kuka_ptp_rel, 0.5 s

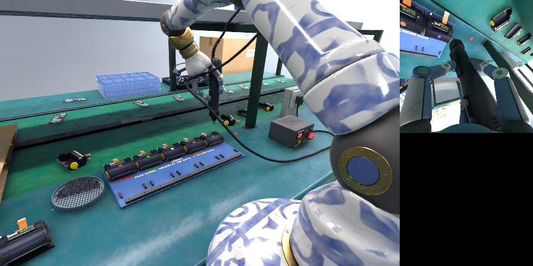R joints 13 48 6 61 -37 83 92, 587 -227 197, -23 -50 -83, 3 -86 51, 36, tips 0 -30 146, 20 12 149, -22 9 149. Torso joints 479. Base. Camera 41 283 399, 69 -57 -44, -63 -78 3

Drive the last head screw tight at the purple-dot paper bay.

PTP_REL {A1 -0.17, A2 0.51, A3 -0.03, A4 -0.46, A5 0.01, A6 0.03, A7 0.12}
GRIP(21.2)
